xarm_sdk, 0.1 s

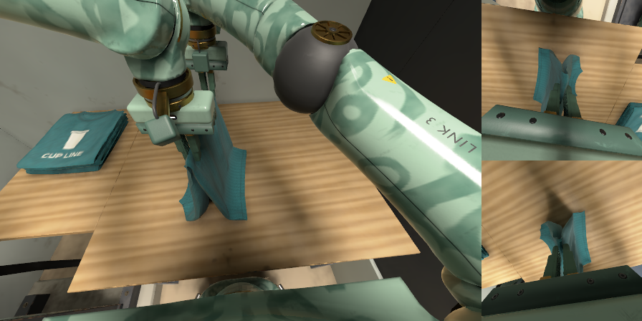R 603 44 281, 0 1 -100, -12 -99 -1, 7. L 381 71 281, 0 0 -100, 10 99 0, 8. Base. Head -5 52. Camera 167 -7 524, 61 -5 -79, -9 -100 0
right.set_servo_cartesian([602.6, 43.9, 281.2, -179.4, -0.1, -6.7])
right.set_gripper_position(55)
left.set_servo_cartesian([380.9, 71.2, 281.1, -179.9, 0.3, 174.2])
left.set_gripper_position(65)
base.move(0.0, 0.0, 0.0)
head.move(-5.0, 51.9)

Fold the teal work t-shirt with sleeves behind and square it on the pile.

right.set_servo_cartesian([602.2, 44.0, 282.3, -179.4, -0.2, -6.7])
right.set_gripper_position(51)
left.set_servo_cartesian([380.4, 71.3, 282.0, -179.9, 0.3, 174.2])
left.set_gripper_position(50)
base.move(0.1, -0.1, 0.0)
head.move(-4.9, 51.9)
